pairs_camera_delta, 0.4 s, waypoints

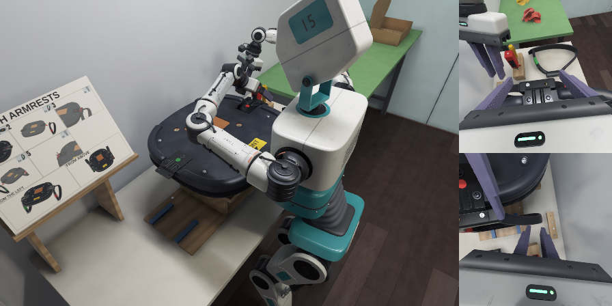R 50 -310 1524, -31 80 52, -56 -59 58, 26. L 122 -260 1402, 45 15 88, 80 38 -47, 126. Base. Camera 1057, -3 -75 -66

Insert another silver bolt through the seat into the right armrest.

R: position x=-74 y=+32 z=+61 rotation rx=+0.2 ry=+8.5 rz=+1.5 | L: position x=-25 y=-4 z=-62 rotation rx=-2.3 ry=-7.5 rz=-7.5 grip=-9 | base forward=+1 left=+0 turn_left=+0.0
